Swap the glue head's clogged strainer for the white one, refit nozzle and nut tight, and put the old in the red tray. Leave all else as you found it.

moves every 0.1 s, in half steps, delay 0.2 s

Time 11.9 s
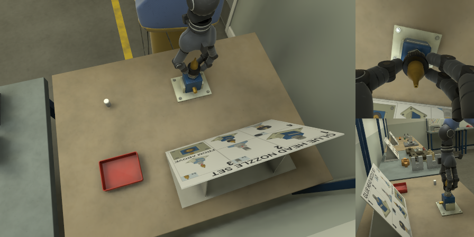C568 R517656360500600500592500540037t500469676i515528678m485529678e412534357

R504496501500438500500t500506498i500495499m500495499e499494504
R504496501498418500500t500507498
R504496501498408500500e499492506
R504498501500404500500t500509498i500494499m500494499
R504498501500404500500i500493499e499492508
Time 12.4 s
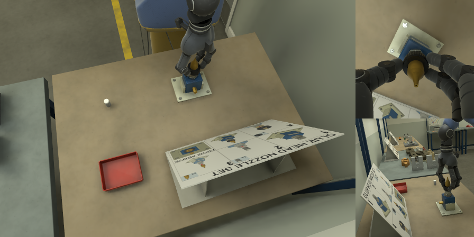C568 R517656360500600500567500574037t500469676i515529678m485529678e412533358

R504496501500404500500
R505496503498404500500e499490508
R505498503498404500500t500508498i500494498m500495498
R505498503500404500500t500507498i500495498e499490508
R505498503500404500500t500506499i500496499m500496499
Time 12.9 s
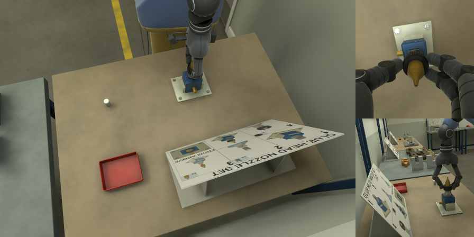C568 R517656360500600500484500599037t500469677i515528678m485529678e413530360

R505496505498406498500e499492508
R503496506498406498500t500507498i500494499m500495499
R503498506500404500500e499492508
R503498504500404500500t500505498i500495499m500496499
R503498504500404500500m500497499e501490508
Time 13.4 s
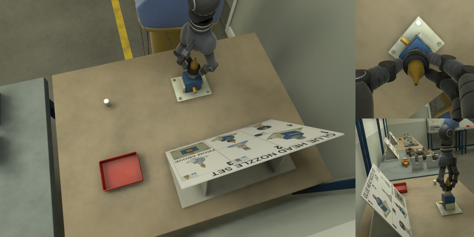C568 R517656360500600500413501550037t500470677i515529678m485529678e414527362

R503498504500404500500t500504499
R503498504498404500500t500505499i500494499m500496499e502490510
R501498504498406500500t500506499m500495499
R501496504500406500500t500506498i500493498e497492509
R501498504500404500500
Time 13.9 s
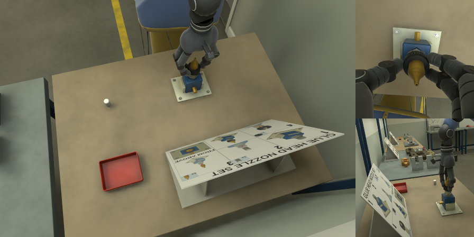C568 R518656360500600501404500471037t500470676i515530678m485529678e416524365

R501498504500404500500i500494498e497492509
R501496504500404500500t500505499m500496499
R503496504500410500500t500506499i500493499m500495499e502490510
R502498502500416500500t500507498i500492498
R502498502500430500500t500504499i500496499m500497499
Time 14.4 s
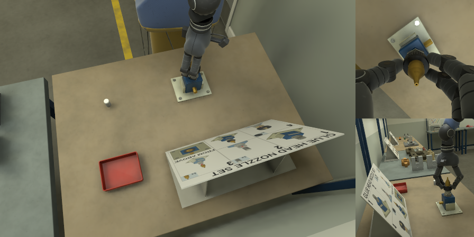C568 R517656360500600500463500407037t500470676i515529678m485529678e417521368

R502498502500452500500t500500499i500500499m500499500
R503498504500478500500t500499500i500502500m500502500e496498503
R503498504500504500500t500497500i500503500m500503500
R503496504500532500500t500496500i500504500m500504500
R502498502500556500500t500494500i500505500m500505500e493508493
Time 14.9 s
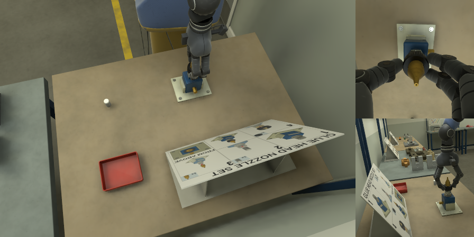C568 R517656360500600500524500403038t500469676i515530678m485529678e418519370

R502498502500574500500m500504500
R502498502500588500500
R502498502500594500500e492514487
R504498501500594500500
R504498501500596500500e494512489
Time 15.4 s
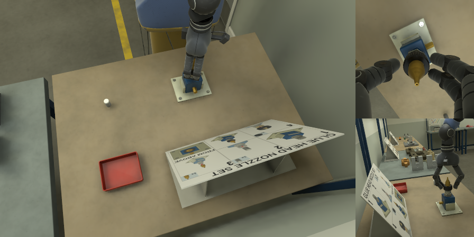C568 R517656361500600500470500404050t500463676i515535678m485536678e416521368

R502498502500596500500
R502498502500594500500e492512489
R502498502500594500500
R502498500500596500500e494514489
R502498500500596500500
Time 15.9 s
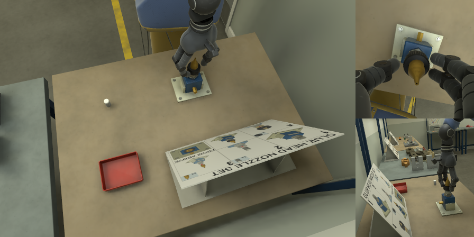C568 R518656360500600500407500463051t500463676i515536678m485536678e415524365

R502498502502594500500e494512489
R500498502502594500500
R500498502500596500500
R500500502500596502500e496514490
R500498502500594502500
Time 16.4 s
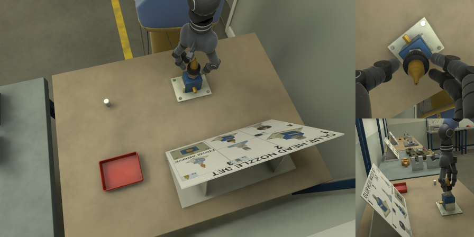C568 R518656360501600500409500542051t500463676i515536678m485536678e414527363

R502498502500594500500e495510493
R500498502500594500500
R498498502500594500500e492514489
R500498502500596500500t500501500i500499500m500498500
R500498502502596500500t500505499i500496499m500495499e495512493
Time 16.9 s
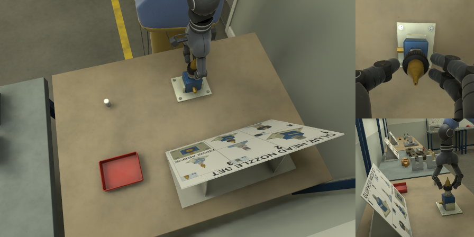C568 R517656360501600500476500597051t500463676i515536678m485536678e413530360

R500498502502594500500t500501500i500499500m500498500
R501498504500594500500t500506499i500495499m500495499
R501498504500590500500t500504500i500496500m500495500e497512492
R503500504500578500500t500504500
R503498504500556500500t500498501i500496501
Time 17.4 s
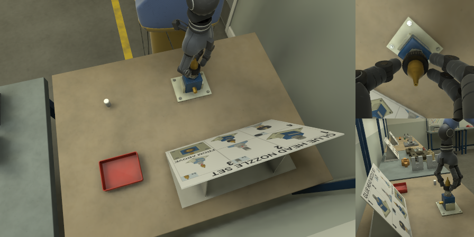C568 R517656360500600500568500574045t500465676i515534678m485533678e412533358

R500498502500526502500t500507498i500496499m500495498
Rt500516495i500490497m500489497
R502498502500500500500t500521493i500486495m500485495
Rt500517495i500488496m500487496
R502496502500488500500i500488497m500486497
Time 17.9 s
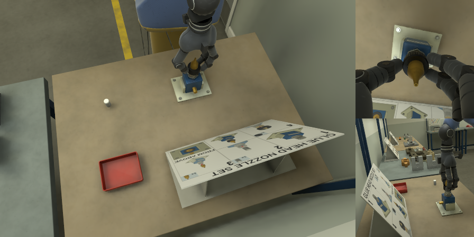C568 R517656360500600500592500539038t500469676i515529678m485529678e412534357

R502496502500462500500t500515496i500489497m500487497e497494505
R504496501500436500500t500514496m500488497
R504496501500418500500t500513497i500490498m500489497e497494507
R504498501500408500500t500512497i500491498m500490497
R505498503498404500500t500511497i500492498m500491498e499492508
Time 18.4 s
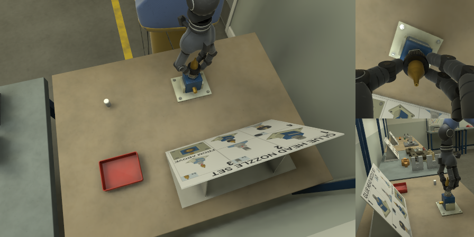C568 R517656360500600500583500556035t500471676i515528677m485528678e412533358

R504498501498404500500t500510497i500493498m500492498
R504498501500406500500t500509497i500494498m500493498e499492506
R505498503500404500500t500508498
R505498503500404500500i500494499m500493498e499492508
R503498504500406500500
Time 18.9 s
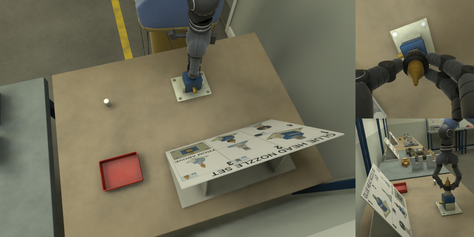C568 R517656360500600500502500600036t500470676i515528678m485528678e413531360

R505496503498406500500e499492508
R505498503498404500500
R503498506500404500500e501490508
R503498504500404500500
R503498504500404500500i500494498m500493498e499490508
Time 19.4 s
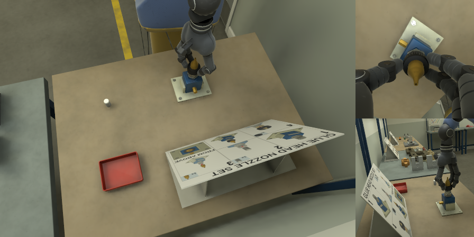C568 R517656360500600500430500571036t500470676i515529678m485529678e414528362

R503498506500404500500t500507498
R503498506500404500500i500495498m500494498e499492508
R503498504500404498500
R501498504498406498500e496490511
R501496504498406500500t500509498i500492498m500491498
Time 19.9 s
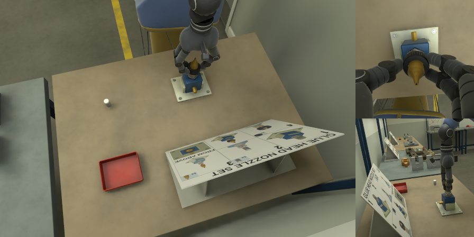C568 R517656360500600501402500480036t500470676i515529678m485529678e416525365

R501496504500404500500t500510497i500492498m500491498
R501498504500404500500t500511497i500491498m500490498e499492508
R501498504498406500500t500510497
R501496504498408500500t500509497i500492498e502490510
R500498502500416500500
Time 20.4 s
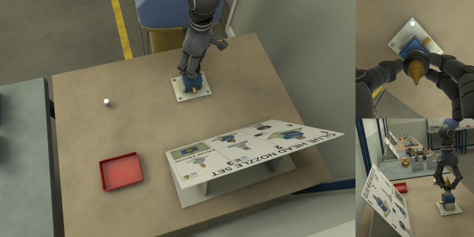C568 R517656360500600500455500411036t500471676i515529677m485529678e416522368

R500498502500432500500t500505499i500496499m500495499e499496506
R502496502500452500500t500501500i500499500m500499500
R503498504500476500500t500499500i500502500m500502500
R503498504500504500500t500498500i500503500m500503500
R502498502500532500500t500496500i500504500m500504500
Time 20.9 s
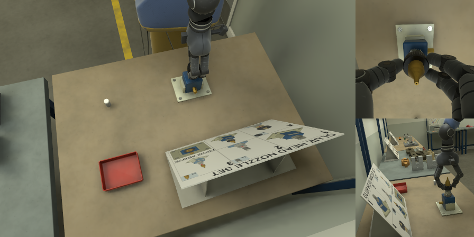C568 R517656360500600500522500402037t500470676i515529678m485529678e417519370

R502498502500556500500t500495500i500505500m500505500e497508494
R502498502500574500500t500495500
R503498504500588500500
R504498501500594500500e496512487
R504498501500594500500
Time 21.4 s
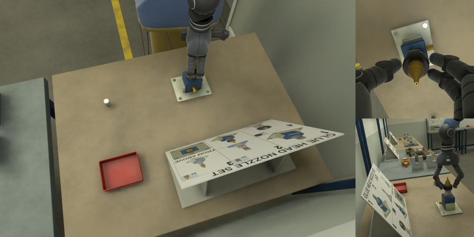C568 R517656360500600500488500401048t500465676i515535678m485535678e416520369

R502498502500594500500e494512489
R502498502502596500500
R502498502502596500500e492514489
R502498500500596500500
R502498502500594502500
